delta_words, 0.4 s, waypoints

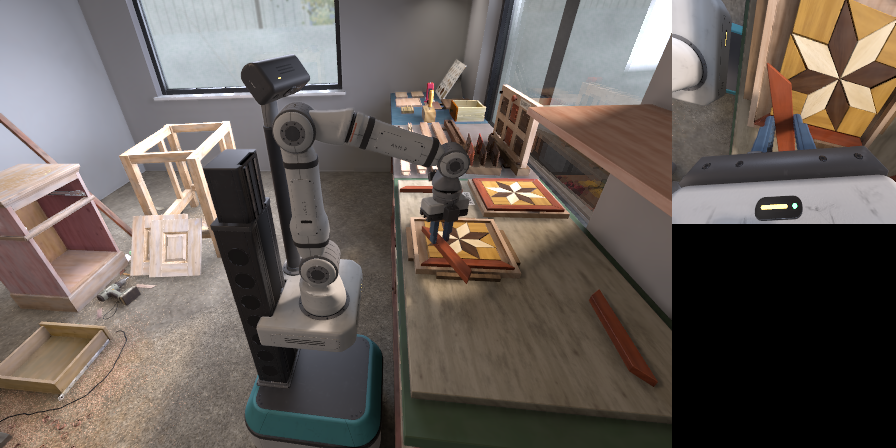R 256 522 723, -1 100 0, 97 0 23, 26. Base. Camera 630, -3 54 84, 100 5 0

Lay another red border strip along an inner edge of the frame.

R left 18 down 12 away 95 cw 16 close 25
